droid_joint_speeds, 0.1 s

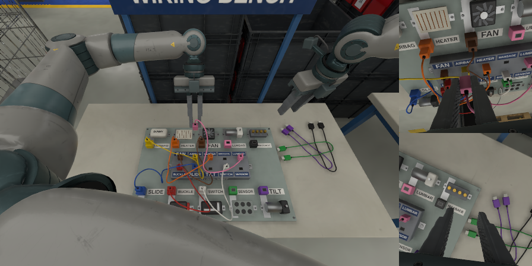R joints 119 34 -125 115 -81 57 38, 575 -152 214, 12 9 -99, 57 -82 -1, 42. L joints 78 40 -83 108 -68 93 88, 449 150 161, -48 -17 -86, 33 -95 1, 19. Torso joints 795. Base. Head 19 57. Camera 122 24 644, 51 17 -84, 32 -95 0

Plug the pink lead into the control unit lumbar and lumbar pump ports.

[-0.42, 0.63, 0.17, -0.07, -0.67, -0.44, -0.51, 0.65, 0.15, -0.49, 0.03, -0.34, 0.10, 0.02, 0.19, 1.00, 0.002, 0.000, 0.000, 0.00, 0.00, 0.00]
